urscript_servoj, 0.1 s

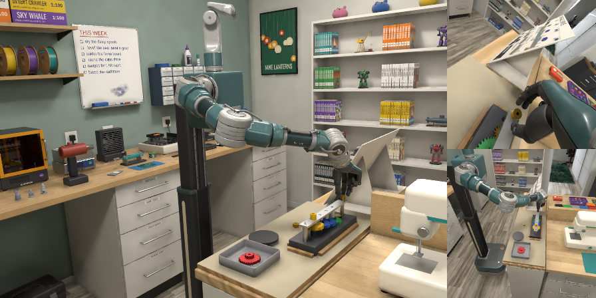R joints 73 29 -90 77 104 -51 -47, 566 17 123, -1 0 -100, 9 100 0, 33, tips 15 23 124, 24 70 126, 6 71 125, -10 40 66, -21 39 60. Torso joints 838. Base. Camera 990 -1192 550, -59 78 -20, 80 60 -5
servoj([1.2751, 0.5023, -1.5792, 1.3494, 1.8179, -0.8819, -0.8197])
rq_move(168)
set_thumb([0.015, 0.023, 0.124])
set_index([0.024, 0.070, 0.126])
set_middle([0.006, 0.071, 0.125])
set_ring([-0.010, 0.040, 0.066])
set_little([-0.021, 0.039, 0.060])
set_torso([0.838])
set_base([0.000, 0.000, 0.0000])

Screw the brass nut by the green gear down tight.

servoj([1.2526, 0.3771, -1.4951, 1.1142, 1.9540, -1.1967, -1.3324])
set_little([-0.021, 0.039, 0.059])
